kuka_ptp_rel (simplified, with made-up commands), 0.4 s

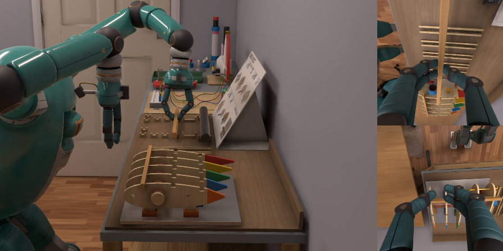R joints 131 111 -74 137 121 -98 -32, 316 -307 201, 0 -1 -100, 0 100 -1, 15, tips 0 -17 146, 12 15 147, -12 15 146. L joints 141 67 -103 109 -57 68 61, 462 98 147, -7 -21 -98, 100 -1 -7, 4, tips 0 12 145, 12 -9 146, -12 -10 146. Torso joints 377. Base. Camera 504 -1585 628, 0 96 -29, 100 0 1

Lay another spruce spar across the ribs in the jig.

R: PTP_REL {A1 0.04, A2 0.00, A3 0.04, A4 -0.02, A5 0.04, A6 -0.05, A7 0.01}
L: PTP_REL {A1 0.63, A2 -15.00, A3 2.64, A4 -8.33, A5 1.36, A6 -1.80, A7 6.93}
L: GRIP(0.0)
